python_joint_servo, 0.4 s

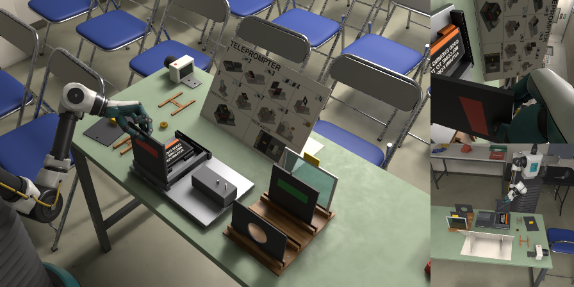R joints 18 13 117 -41 -95 -19, 414 -444 190, -23 -77 -60, 95 -30 1, 0, tips 15 34 123, 23 49 125, 6 49 124, -10 43 56, -21 38 54. Torso joints 317. Base. Camera -368 -1005 1067, 66 29 -69, 40 -91 0
arm.servo_j([0.322, 0.226, 2.036, -0.709, -1.667, -0.339])
arm.gripper.move(0.000)
arm.move_thumb(0.015, 0.034, 0.123)
arm.move_index(0.023, 0.049, 0.125)
arm.move_middle(0.006, 0.049, 0.124)
arm.move_ring(-0.010, 0.043, 0.056)
arm.move_little(-0.021, 0.038, 0.054)
torso.move(0.317)
base.move(0.000, 0.000, 0.000)

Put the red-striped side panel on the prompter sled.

arm.servo_j([0.247, 0.215, 2.028, -0.731, -1.594, -0.264])
arm.move_thumb(0.020, 0.070, 0.105)
arm.move_index(0.017, 0.030, 0.115)
arm.move_middle(0.004, 0.032, 0.114)
arm.move_ring(-0.011, 0.042, 0.056)
arm.move_little(-0.020, 0.038, 0.054)
base.move(0.000, 0.000, -0.001)
